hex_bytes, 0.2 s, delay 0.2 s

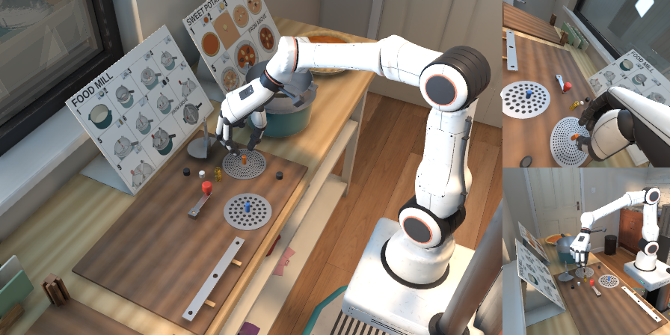R -30 920 1018, 0 100 1, -98 0 -20, 21, tips 21 46 176, 34 88 178, 9 88 178, -14 57 94, -30 56 85. Camera 999, -1 70 71, 100 1 0

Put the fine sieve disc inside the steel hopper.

8117E6871800800800D89800800800800800800800800800800800800800800800
